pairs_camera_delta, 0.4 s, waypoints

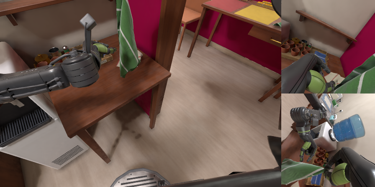R -51 -288 367, -16 28 95, -94 26 -24, 0, tips 13 41 123, 17 52 124, 7 45 63, -11 43 56, -22 42 51. L -117 -171 492, 52 -30 80, 82 45 -36, 12, tips 15 -28 124, 15 -67 126, 6 -43 75, -10 -40 67, -22 -39 60. Base. Head -8 52. Camera 536, 0 -61 -79

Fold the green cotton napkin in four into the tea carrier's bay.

R: position x=-1 y=+0 z=-1 thumb thumb_x=+3 thumb_y=+8 thumb_z=-3 index index_x=+1 index_y=-10 index_z=-5 middle middle_x=+0 middle_y=+0 middle_z=+0 ring ring_x=+0 ring_y=+0 ring_z=+0 little little_x=+1 little_y=-1 little_z=+1 | L: position x=+13 y=-6 z=+3 rotation rx=+0.2 ry=+0.1 rz=+0.0 grip=+1 thumb thumb_x=+0 thumb_y=+0 thumb_z=+0 index index_x=+0 index_y=+0 index_z=+0 middle middle_x=+0 middle_y=+0 middle_z=+0 ring ring_x=+0 ring_y=+0 ring_z=+0 little little_x=+0 little_y=+0 little_z=+0 | base forward=+1 left=+0 turn_left=+0.0 | head pan=-0.1 tilt=-0.1
